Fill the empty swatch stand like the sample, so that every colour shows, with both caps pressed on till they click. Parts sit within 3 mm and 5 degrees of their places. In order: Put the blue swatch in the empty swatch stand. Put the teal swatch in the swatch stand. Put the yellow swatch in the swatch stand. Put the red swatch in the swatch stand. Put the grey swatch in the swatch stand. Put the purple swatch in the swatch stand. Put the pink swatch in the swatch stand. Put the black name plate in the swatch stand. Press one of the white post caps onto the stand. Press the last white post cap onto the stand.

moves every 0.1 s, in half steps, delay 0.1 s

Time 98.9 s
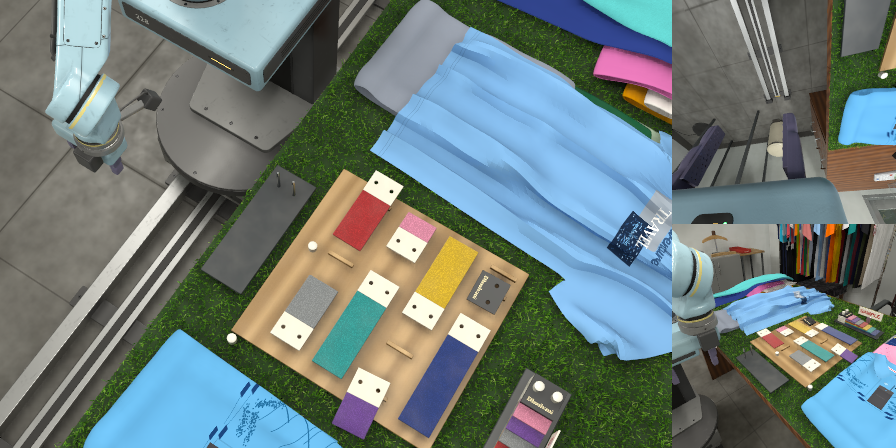C567 R424803396500600501586500448072e432703461

hold
B502500502
B506500509
B512500518
B518500527
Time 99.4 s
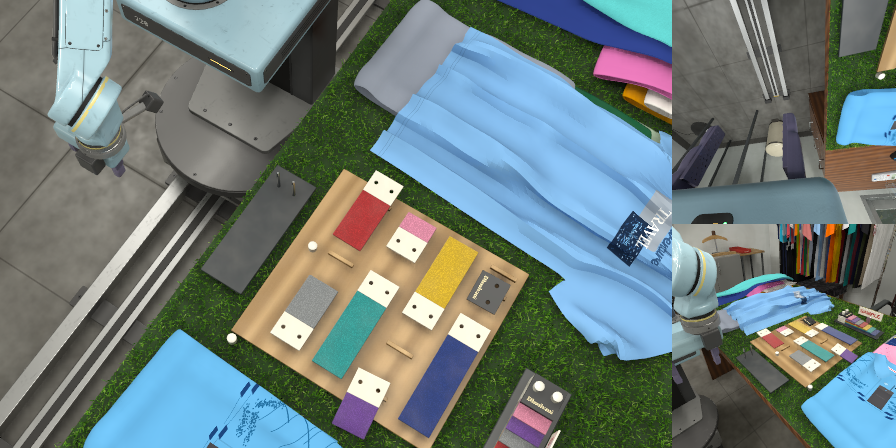C567 R425803395500600501586500450072e432703460

B525499536
B531498544
B537498551
B542496558
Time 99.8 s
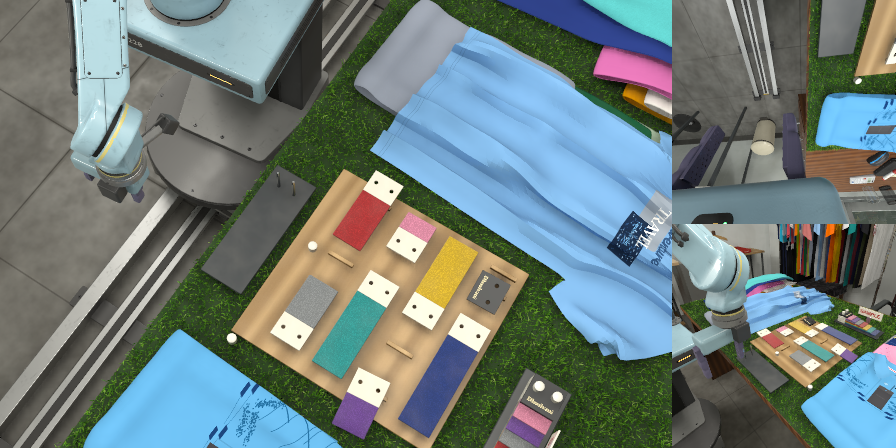C567 R435803383500600501592500460072e434703450

B547492564
B551489570
B554486574
B557483577
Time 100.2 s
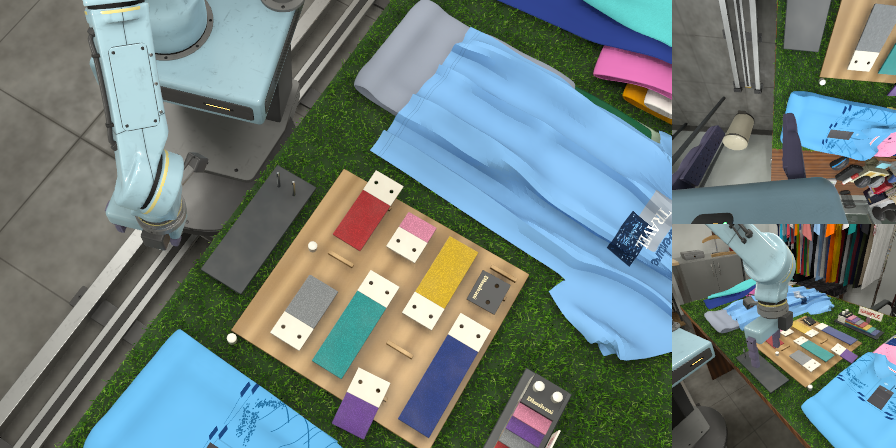C567 R451803365500600501598500479072e436703432

B559478580
B557473581
B556470582
B554468581
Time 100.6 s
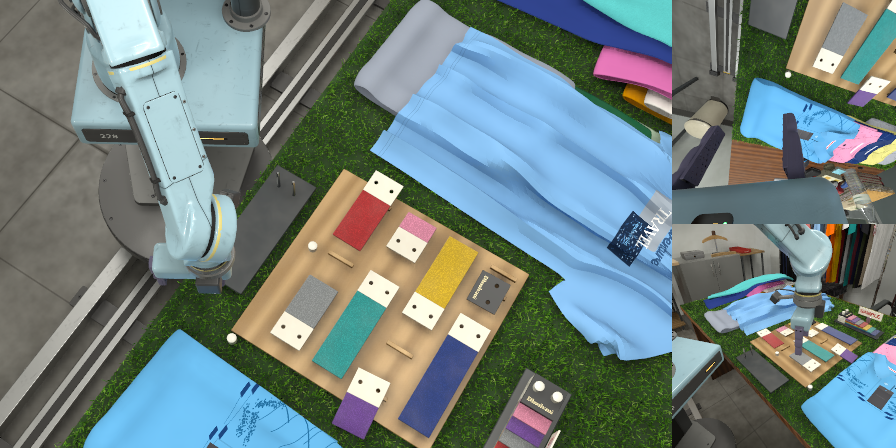C567 R468803351500600501600500503072e439704411

B551465579
B546463576
B541463573
B536464569
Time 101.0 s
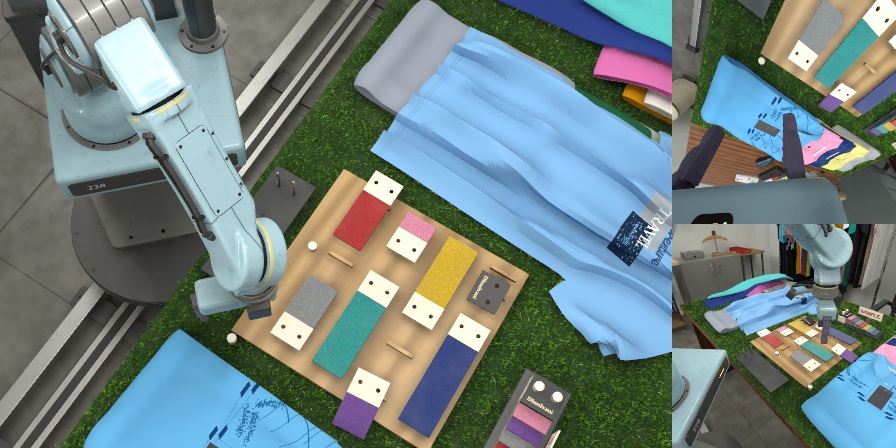C567 R482803343500600501596500527072e440704395

B531465563
B526468556
B521472550
B516476542
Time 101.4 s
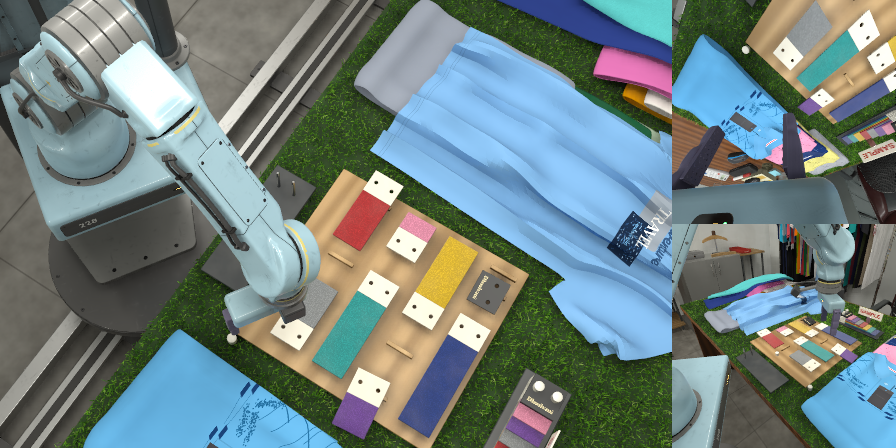C567 R491803342500600501590500544072e440703385

B512480534
B508485525
B505491516
B502496507
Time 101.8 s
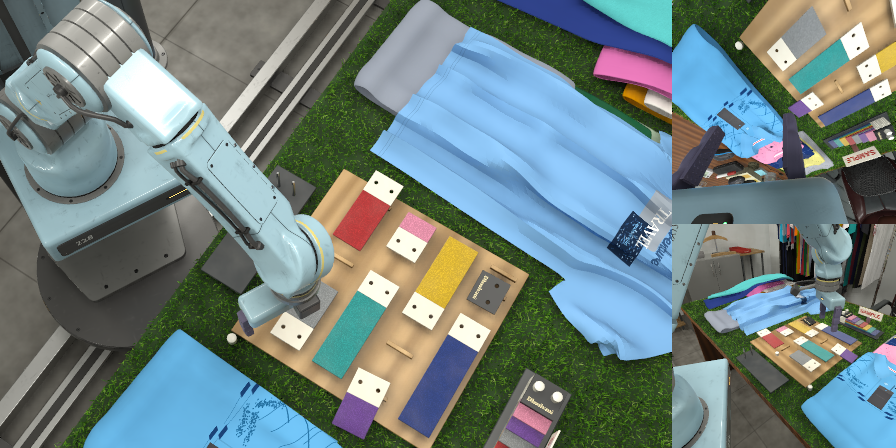C567 R494803344500600500585500553072e440703381

hold
hold
hold
hold
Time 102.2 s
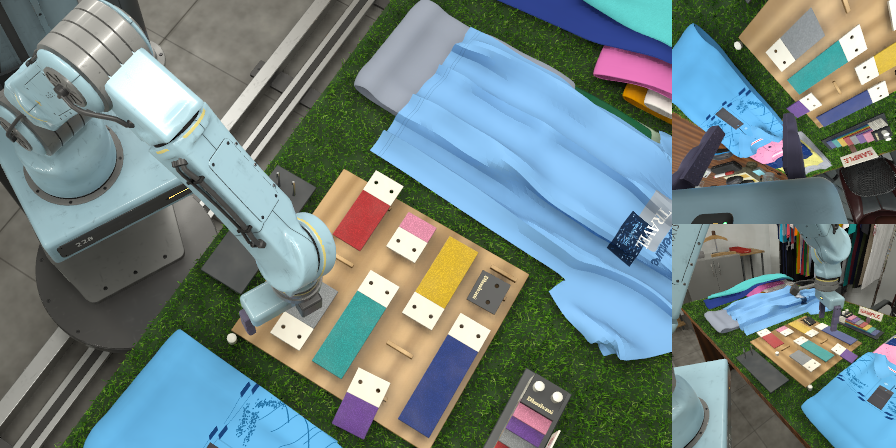C567 R495803345500600500585500553072e440703381

R520508500500480500500
R543520502500456500500
R565532501500436500500
R578534501500422500500
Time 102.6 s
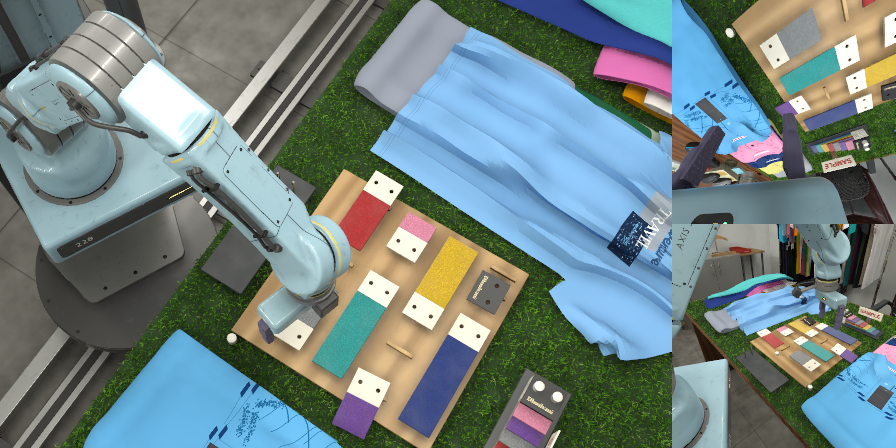C567 R501806345500600501571500571072e443706378

R584538502500416500500
R584540504500416500500
R582538502498416498500
R584538502500414498500
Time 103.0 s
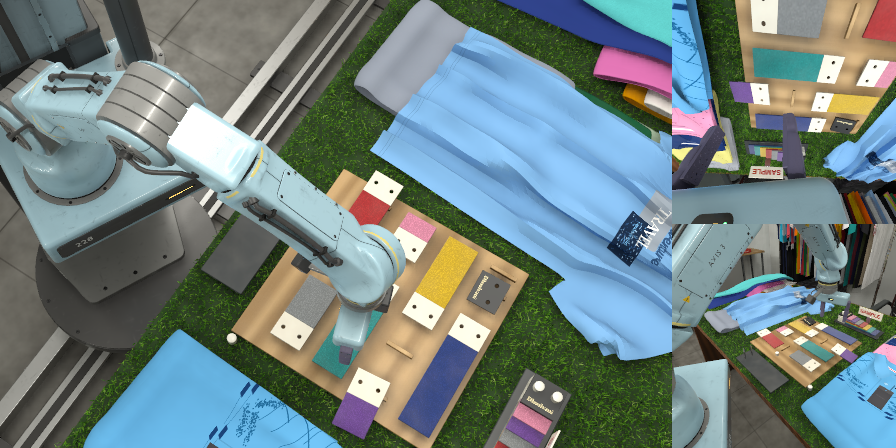C567 R519814345499600500515500599072e454717371

R584538502500416498500
R586540504500414498500
R584542504500416500500
R584550502500416500500
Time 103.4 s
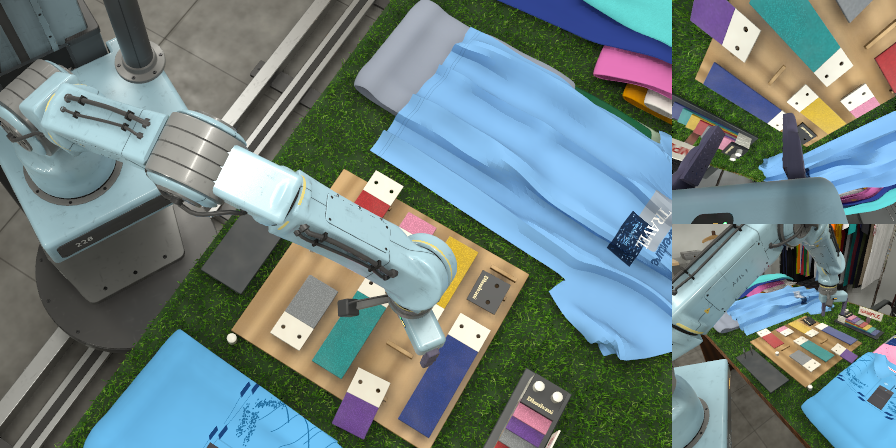C567 R537822346500600500452500588072e465732365

R574568502500426498500
R560584503500440498500
R535580501500466500500
R514566499
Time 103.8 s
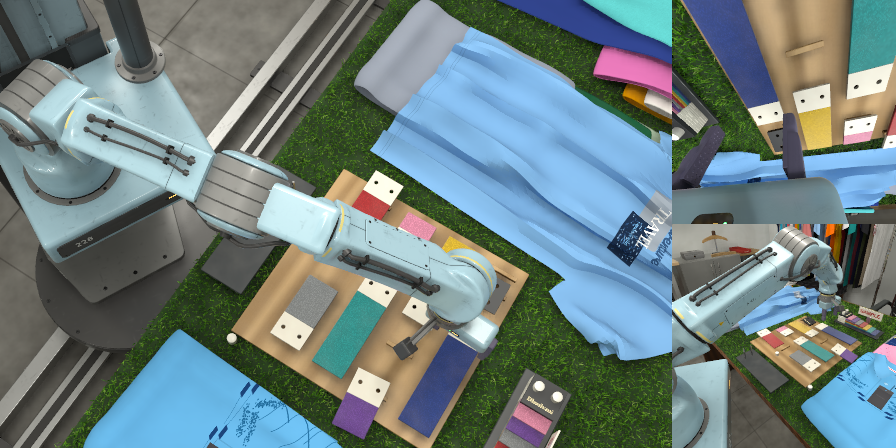C567 R552838347499600501416499554072e477753363

R502536500498498498500
hold
R500500500
hold
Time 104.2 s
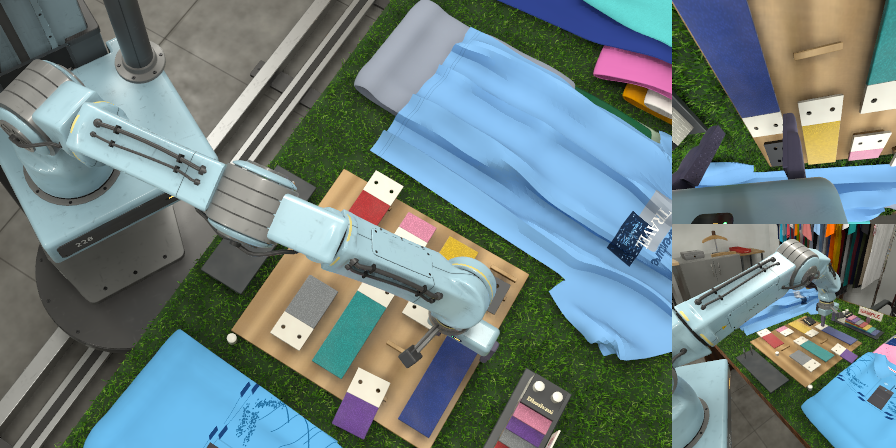C567 R553844347500600500414500551072e480760363

R500502500
R508514509
R516526517500502500500
R515538515
R510540508
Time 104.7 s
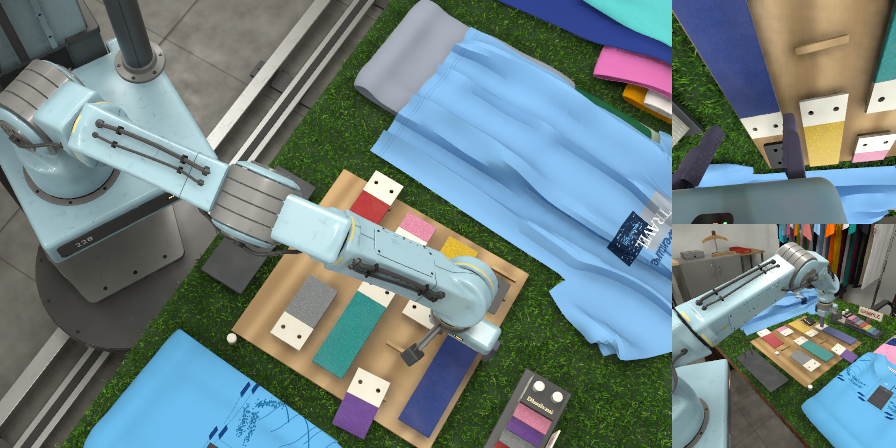C567 R554847348500600500415500552072e482762364

R504530501
R504516499500500500460
R504506497500500500460
R504504499500500500460
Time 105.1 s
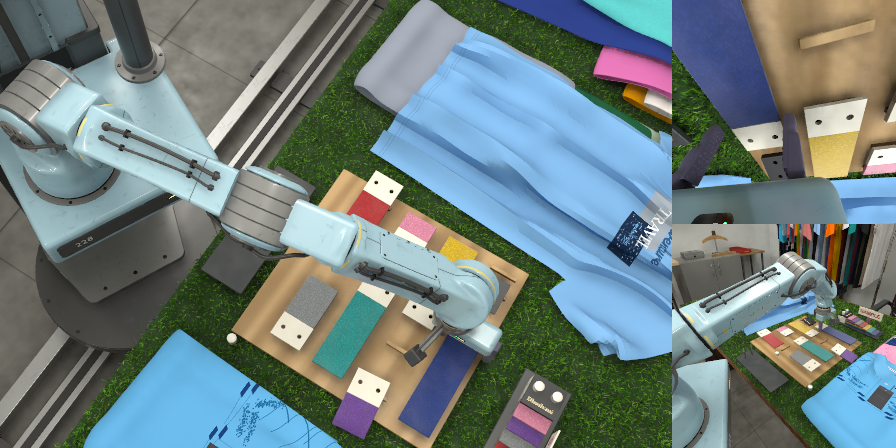C567 R556853349500600500415500552071e484768365

R502500500500500500460
R500500500500500500490
R500500500500500500490
R500500500500500500490
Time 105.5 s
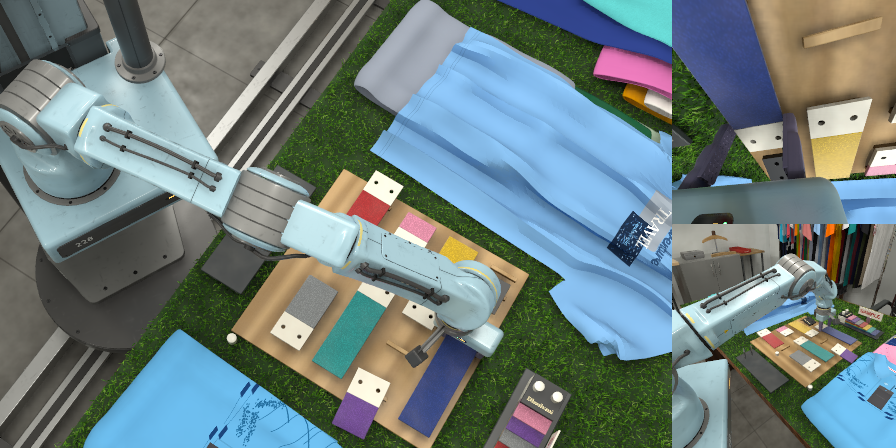C567 R556854349500600500415500552057e484769365

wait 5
R500472500
R496442503
R476422521
R453422540
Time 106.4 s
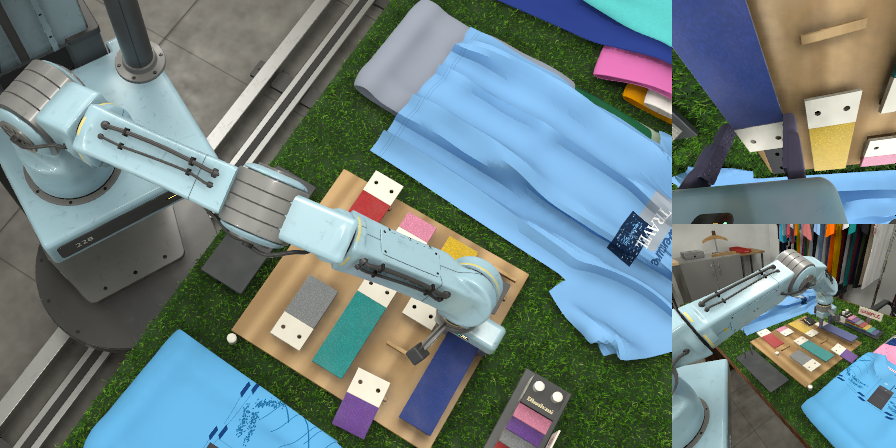C567 R556848349500600500415500552057e483764365

R435450553
R427484563
R418502571
R411502576
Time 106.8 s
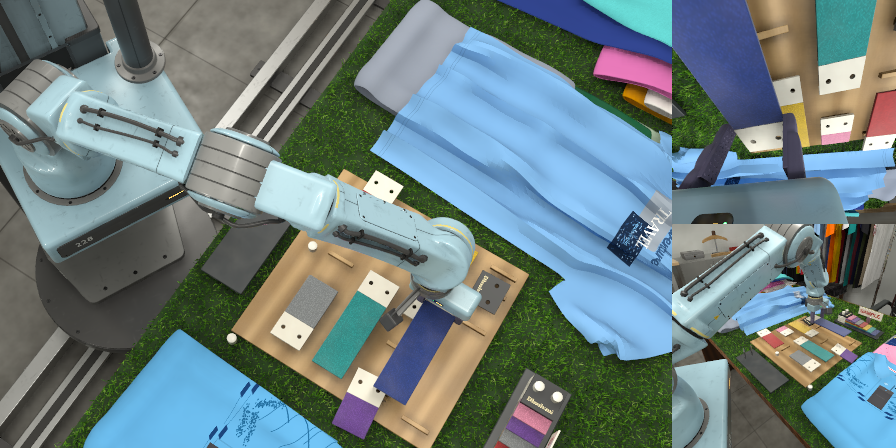C567 R543837360500600500415500552057e474743367

R404502582
R404502584
R404504582e470446532
R406504582e475450538
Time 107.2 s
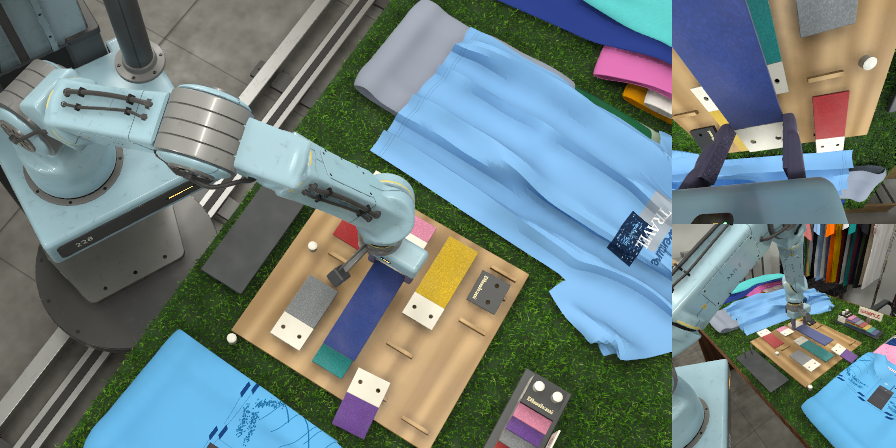C567 R523838378500600500415500552057e466727373

R406504584502498500500e479452551
R406502584e483456560
R413502576e487464560
R427502563
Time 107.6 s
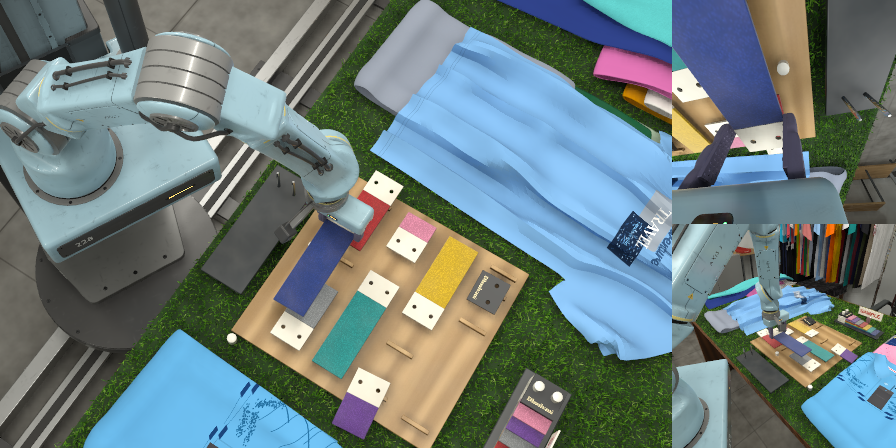C567 R501838395501600500414500552057e462717384

R451502542
R479500518
hold
hold
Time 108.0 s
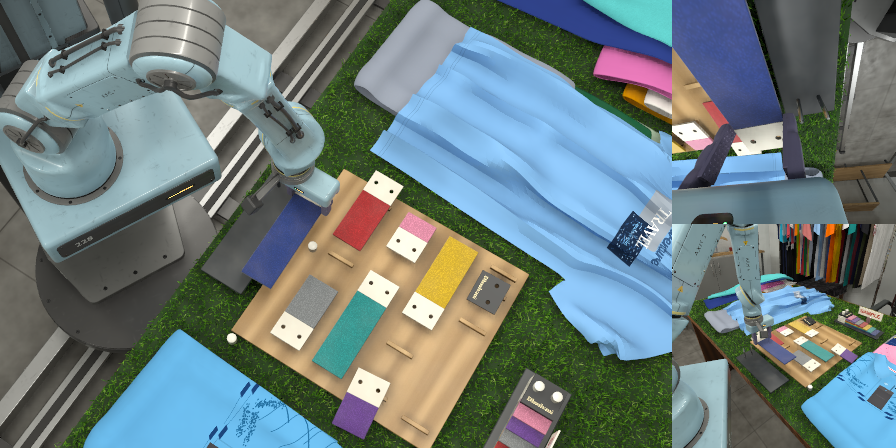C567 R490839405500600500414500552057e460712392

hold
hold
R502500500
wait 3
R485500509
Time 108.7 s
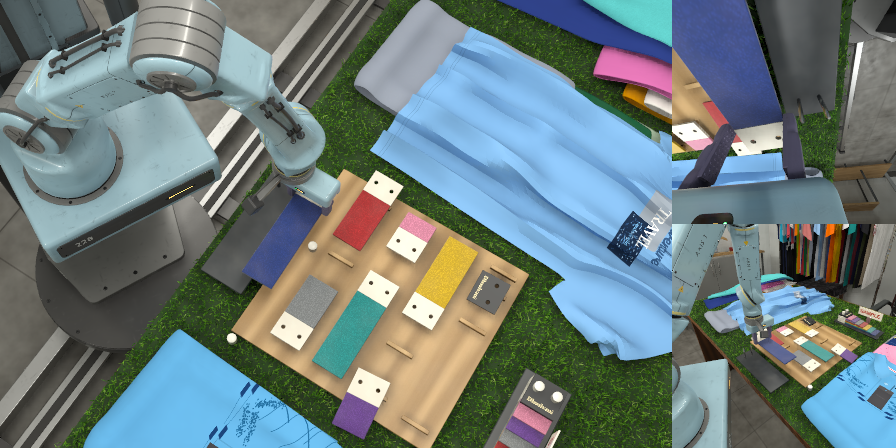C567 R490839405500600500414500552057e460713392

R469502518
R451502530498502500500
R441502534
R452504528
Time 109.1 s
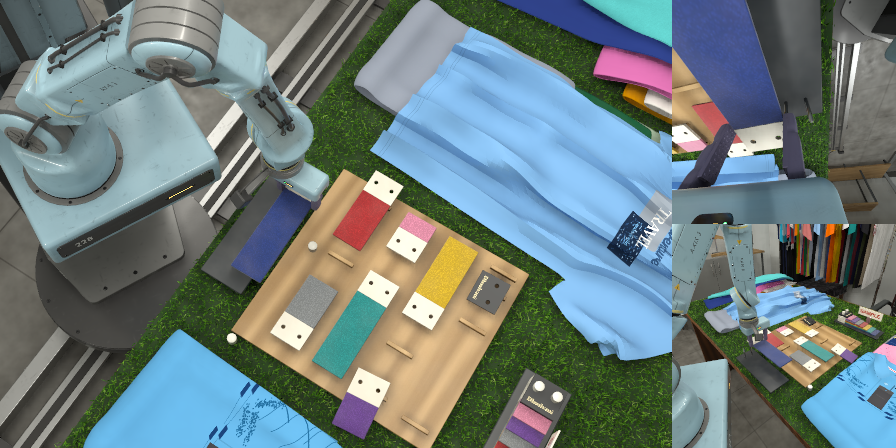C567 R484839408500600500415500552057e460711398

R471510516
R487516507
R494518503
hold
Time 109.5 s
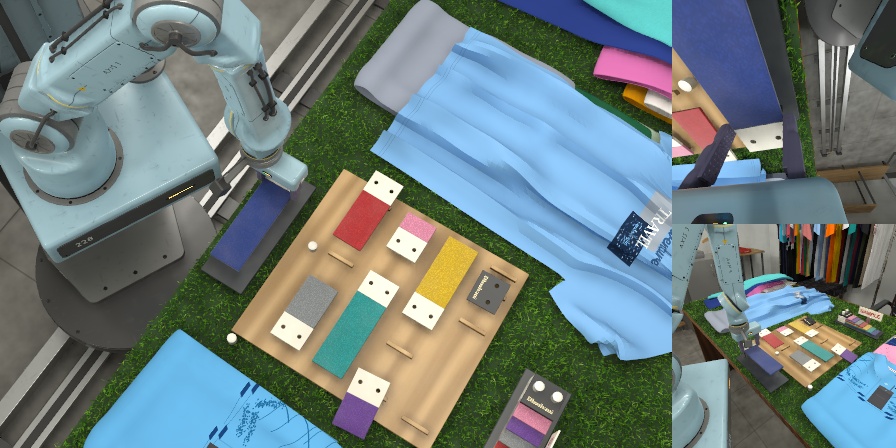C567 R477841412500600500415500553057e460710406

hold
hold
R502516500
R500532500
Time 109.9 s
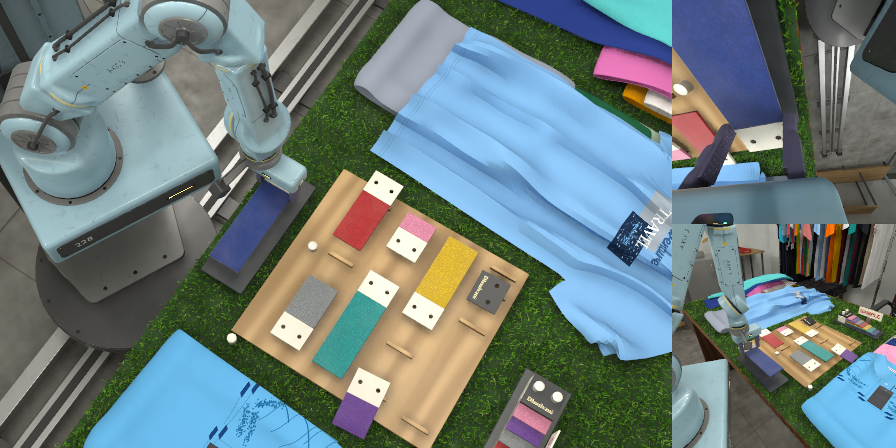C567 R477842412500600500415500553057e462711407

R500542502
R500544502
R500538500
R500528500500500500510
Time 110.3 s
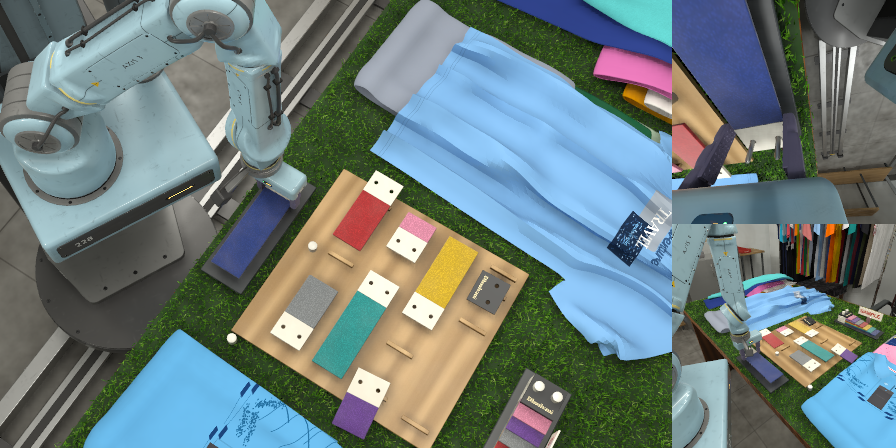C567 R477851412500600500415500553057e470718414

R500514500
R500506500
hold
hold
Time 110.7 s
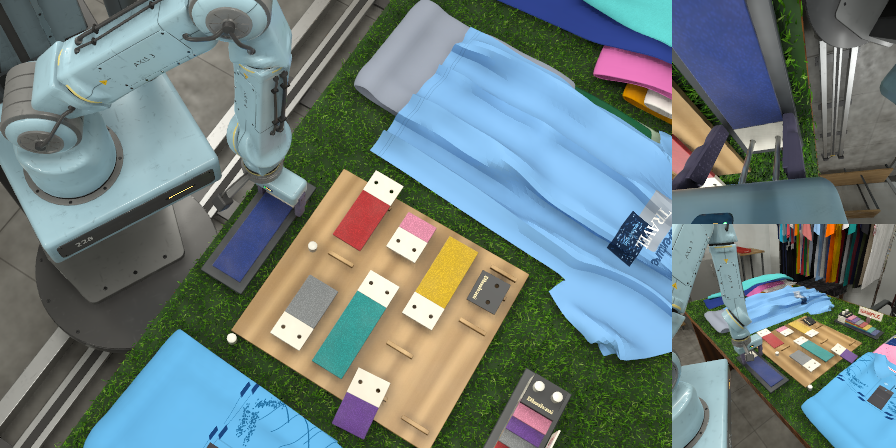C567 R477854412500600500415500553067e473722417

hold
R496476503500500500505
R496450503
R503430493
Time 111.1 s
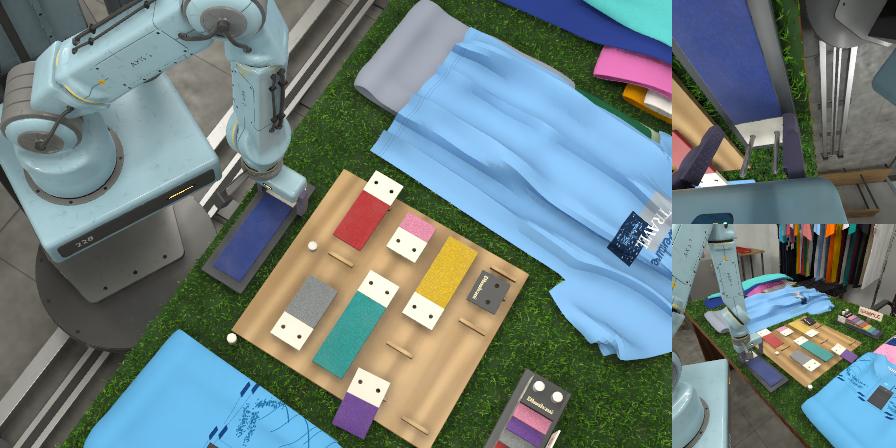C567 R476851413500600500415500553072e472720416

R513420483e421438420
R531438461e441462418
R555480438
R576510418
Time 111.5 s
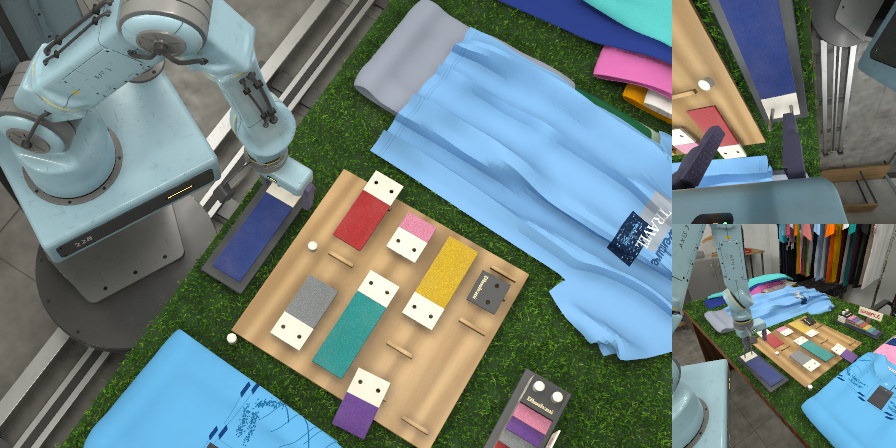C567 R481837407500600500415500553072e457708401

R579518413
R577518414
R579520413
R577520414500498500500
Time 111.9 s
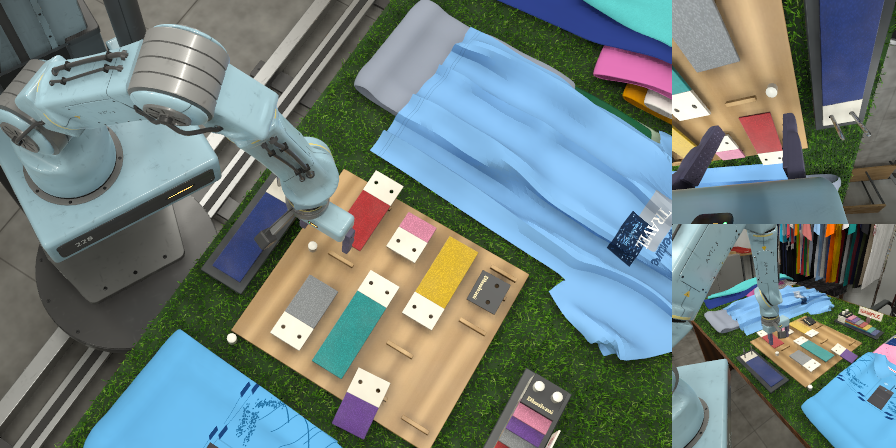C567 R499841388499600500415499553072e461716383

R575518416
R569518425
R554514441
R534508465
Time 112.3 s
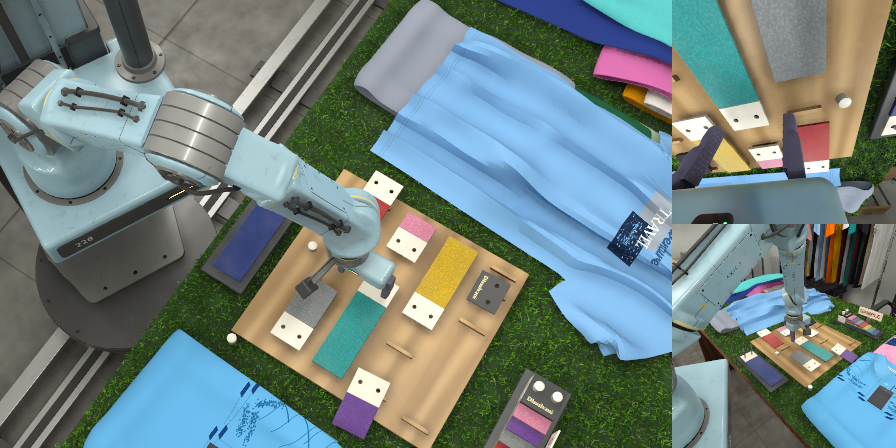C567 R514845371499600500415499552072e465728370

R513502485
hold
hold
hold
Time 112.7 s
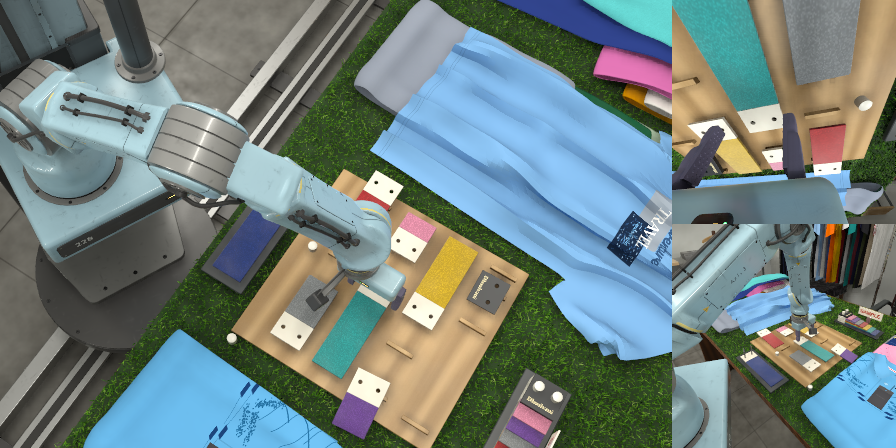C567 R517845368500600500415499552072e466731367

hold
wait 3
R500514500
R500526498
R502532498
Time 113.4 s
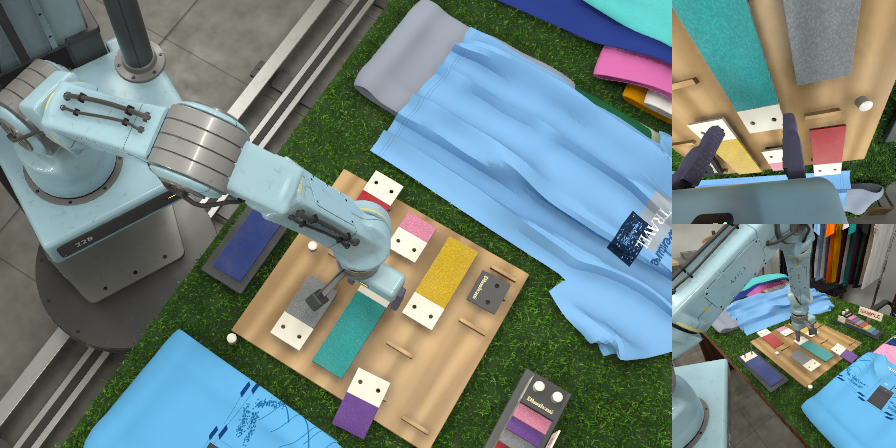C567 R517847368500600500415500552072e466732367

R502530498
R502524498
R504514497500500500460
R504506497500500500460
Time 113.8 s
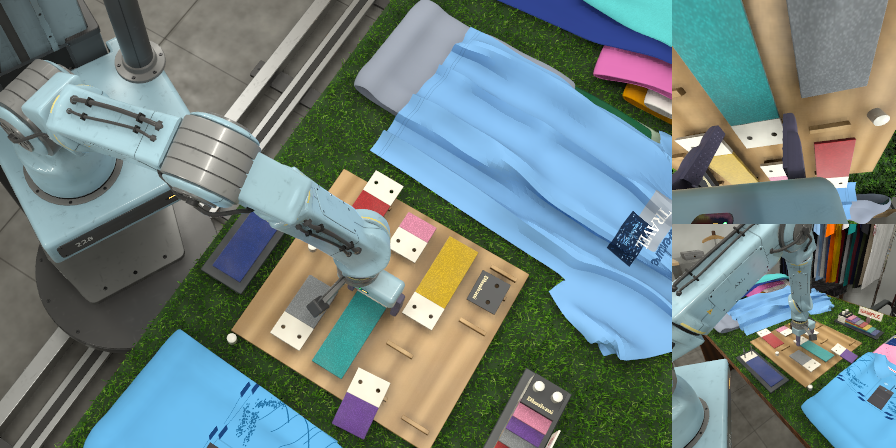C567 R517853368500600500415500552072e469736366

R504502497500500498460
R502500498500500498460
R500500500500500500490
R500500500500500500490
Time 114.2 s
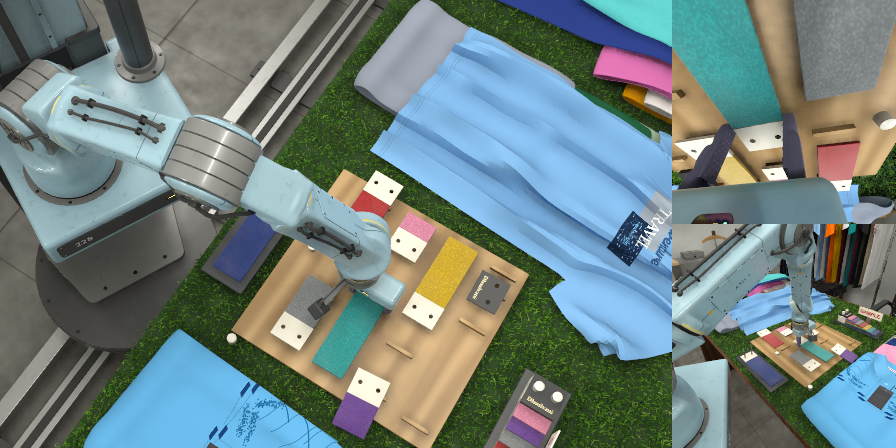C567 R518854367500600500415500552058e470737366

R500500500500500500490
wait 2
R500468500
R497438505
R477420529
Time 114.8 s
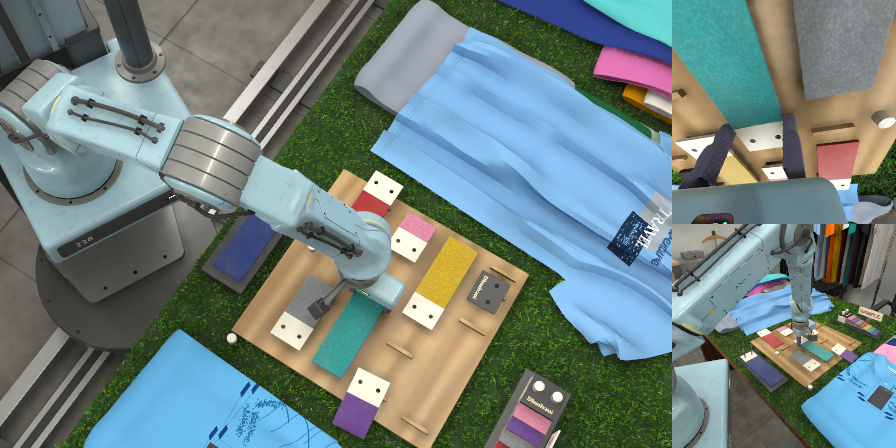C567 R518851367500600500415500552057e468735366

R457428559
R439456585
R426488600
R421504605
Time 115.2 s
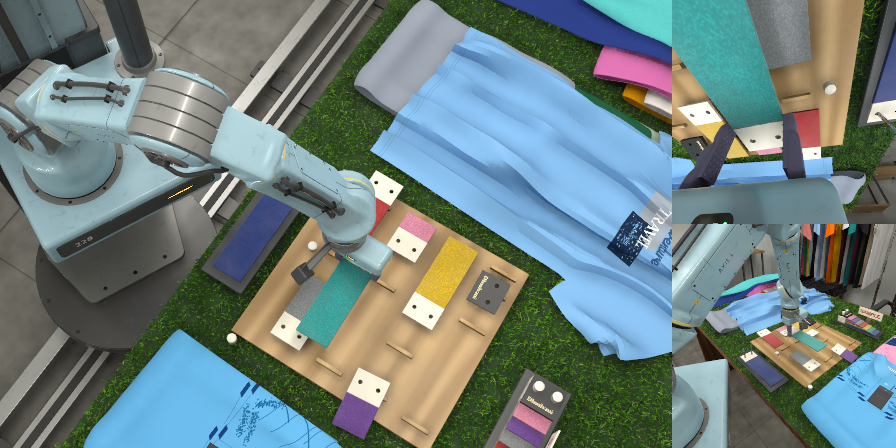C567 R509837379501600500415501552057e461721374

R424506602
R436506588
R450504567
R472502536
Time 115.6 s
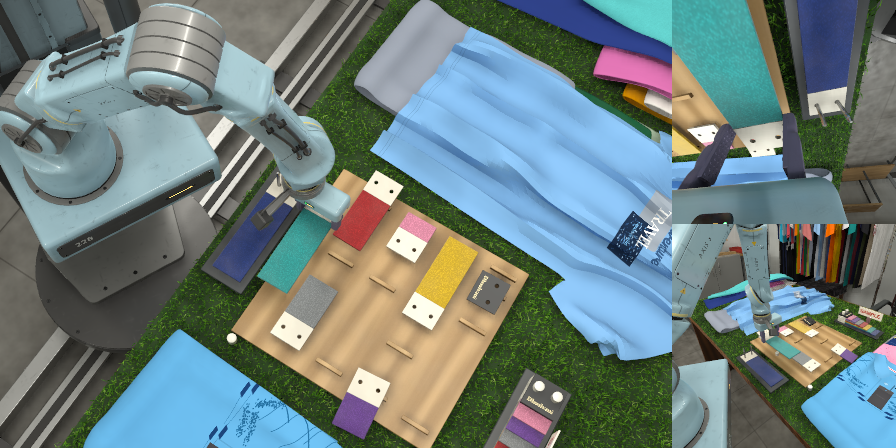C567 R493838400500600500415500552057e460713390

hold
hold
R500500500
R494500503
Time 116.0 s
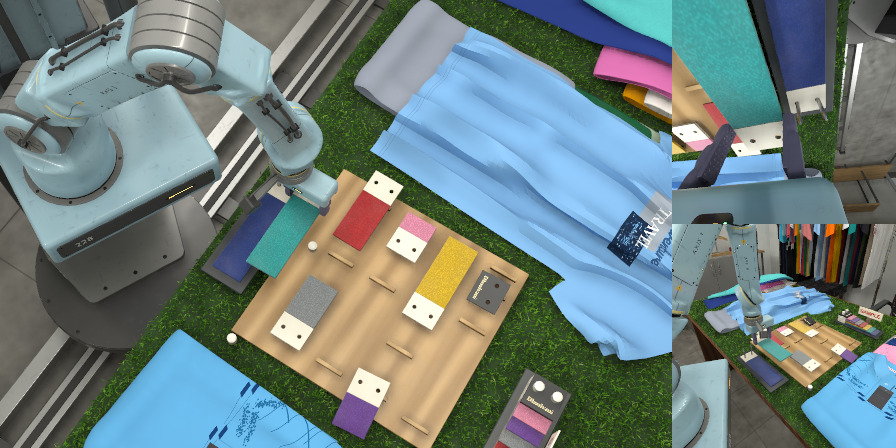C567 R490838404500600500415500552057e460712394

R473502518
R450502534
R442506538500502500500
R451512532
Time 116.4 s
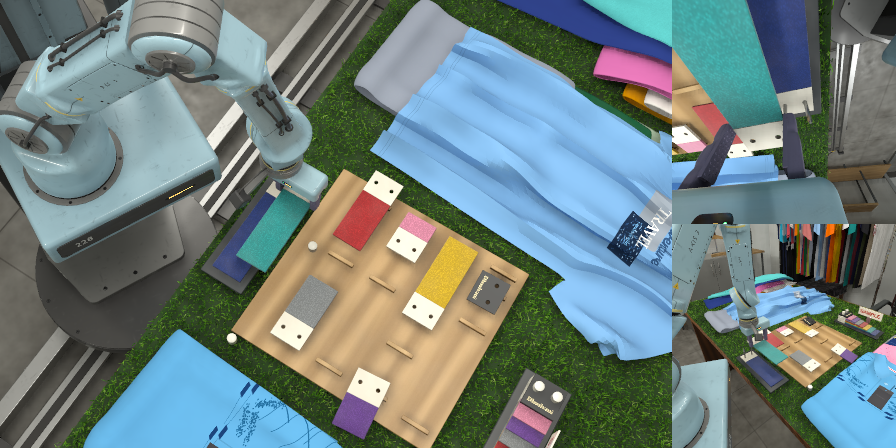C567 R484839408500600500415500552057e459710399

R471518518
R489518506
R500512500
hold
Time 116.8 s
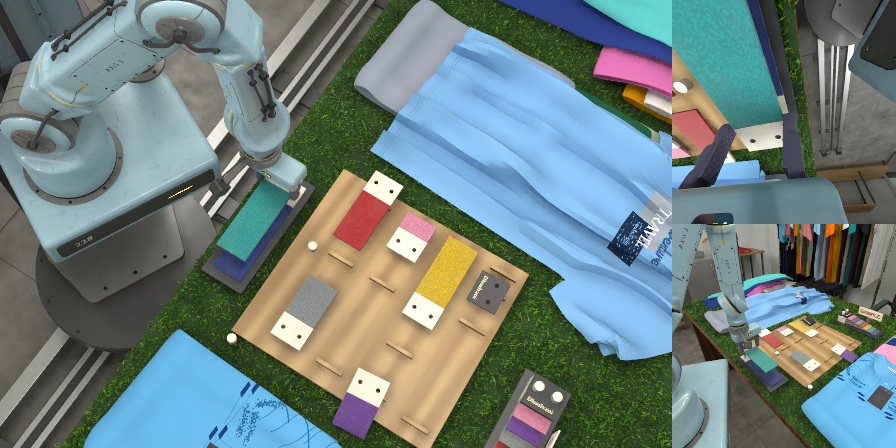C567 R477842413500600500415500553057e462711408

hold
hold
R500512500
R500528500
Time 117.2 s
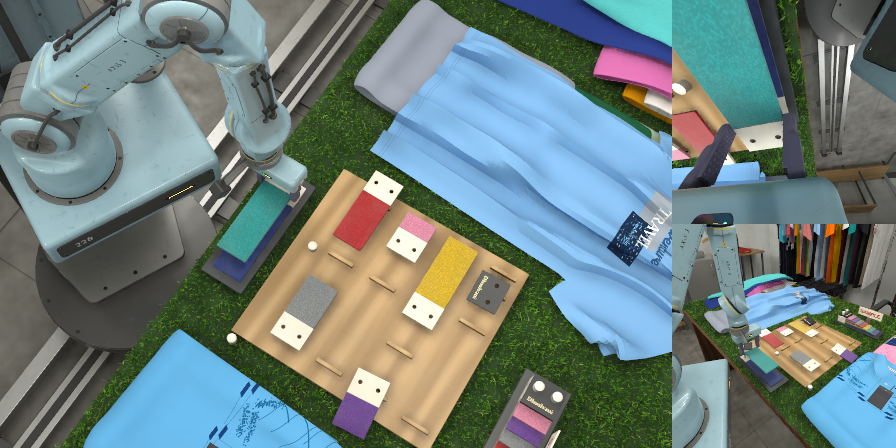C567 R477843412500600500415500553057e462711408

R500538500
R500540500
R500534500
R500526500500500498510
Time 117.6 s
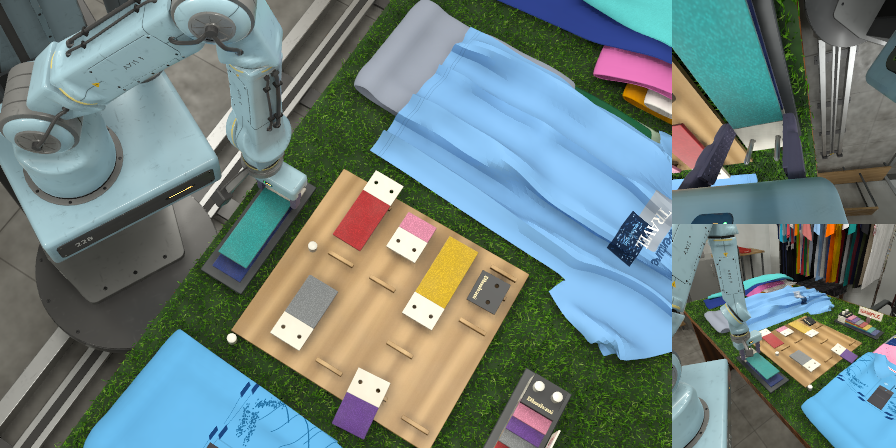C567 R477851413500600500415499553057e469717413

hold
R498504500
hold
hold
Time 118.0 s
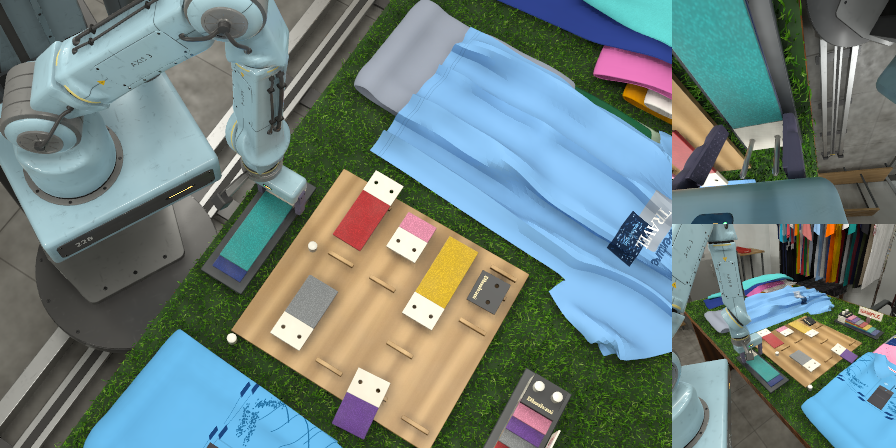C567 R476853412500600500415500553067e472721417

hold
R498474502500500502505
R498446502
R510428490
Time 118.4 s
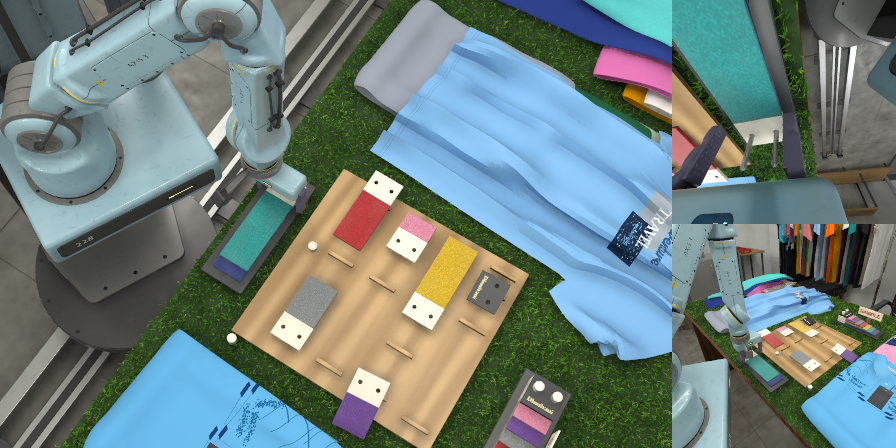C567 R476849413500600500415500553072e470719415

R529426480e430446432
R555448461e457476435
R581486445e501514431
R599512432e529538427
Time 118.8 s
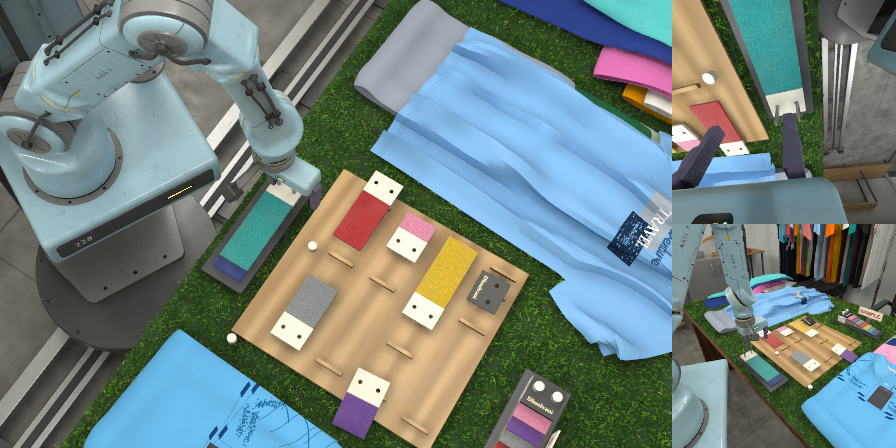C567 R485837407500600500415500553072e458709401

R598516430500500500500e534546432
R598516430
R600516429
R599516432
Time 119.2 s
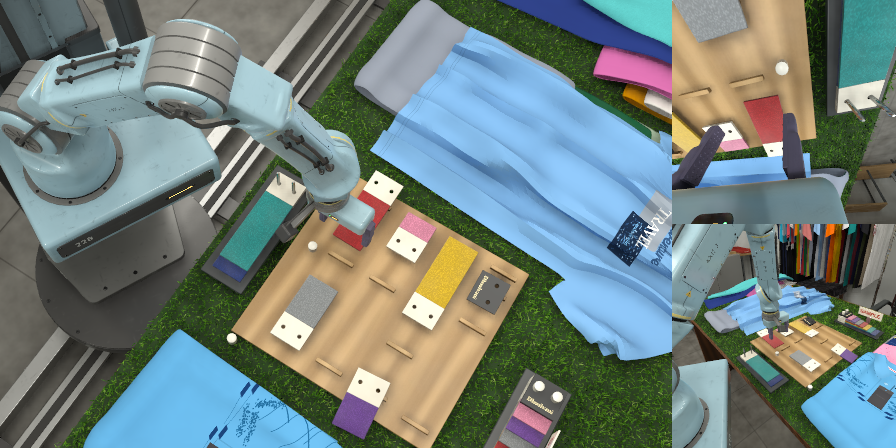C567 R507840392499600500415499553072e464718386

R599516432
R600518429
R597516432
R586512440500498498500
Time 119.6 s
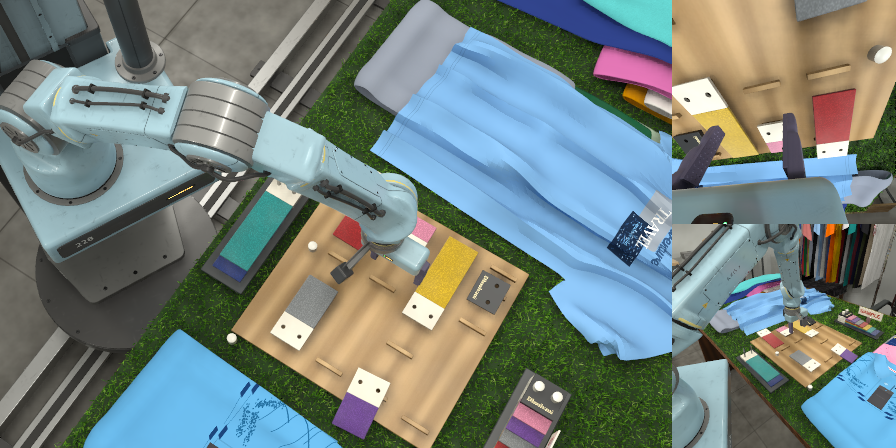C567 R529844377499600501415499553072e472732376

R570512452
R541508472
hold
R502500500
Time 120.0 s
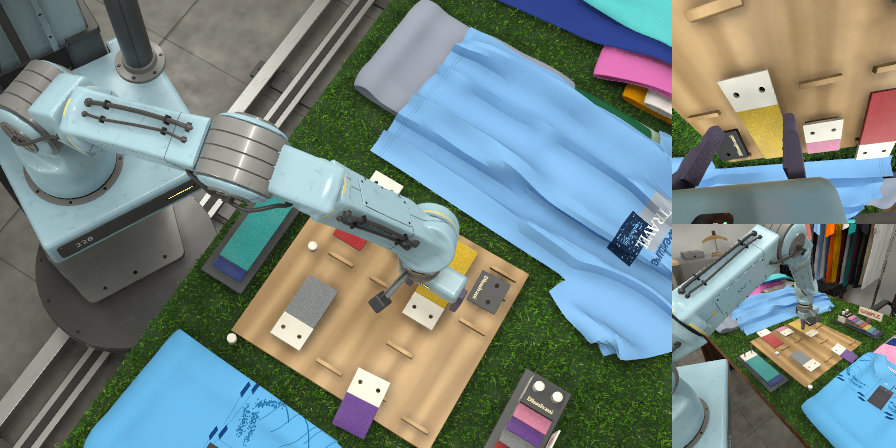C567 R542846368500600501415499552072e477744371

hold
hold
R500508500
R502522500
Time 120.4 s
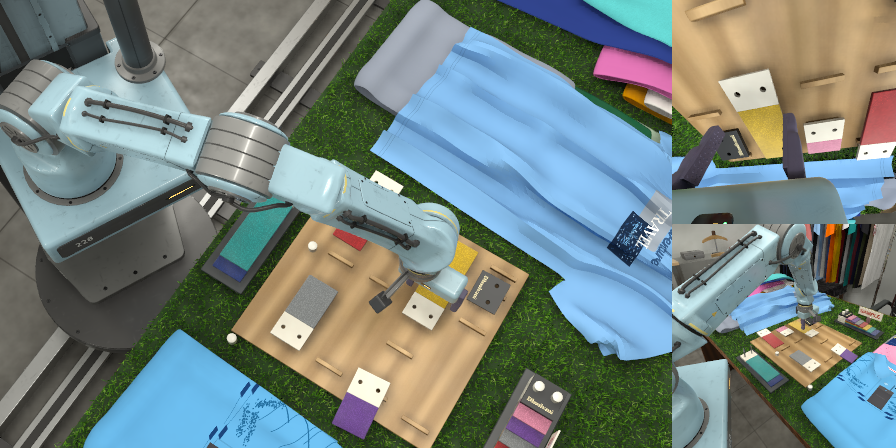C567 R542846368500600501415500552072e478744371

R502532498
R502532498
R502524498
R504518499498500500460
